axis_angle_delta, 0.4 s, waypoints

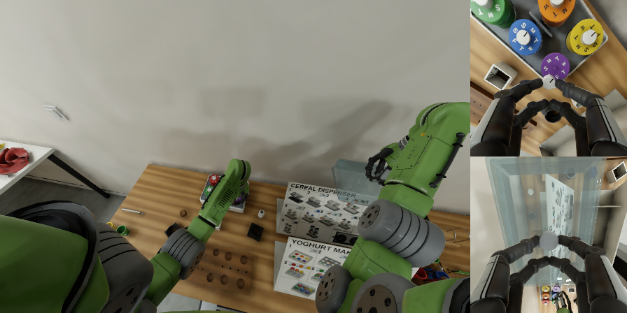R 498 -441 390, 0 0 -100, -100 5 0, 24, tips 18 -19 146, 18 20 146, -18 6 142, -18 -5 142. L 444 51 141, 0 0 -100, 62 -78 0, 17, tips 18 17 147, 18 -16 147, -18 -6 143, -18 9 144. Base. Camera 110 11 876, 63 10 -77, 16 -99 0

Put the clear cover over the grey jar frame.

right position: 0.0 -0.1 0.1; rotation: -0.99 0.04 -0.14 0.1; gripper: 0.9; thumb: 0.0 1.8 -0.7; index: 0.0 -2.5 -1.0; middle: 0.0 -0.9 -0.4; ring: 0.0 0.9 -0.4
left position: 1.7 0.2 -0.8; rotation: 0.04 -0.08 -1.00 4.1; gripper: 0.3; thumb: 0.0 -0.7 -0.3; index: 0.0 1.1 -0.3; middle: 0.0 0.1 0.0; ring: 0.0 0.0 -0.1
base: 0.0 0.0 0.0
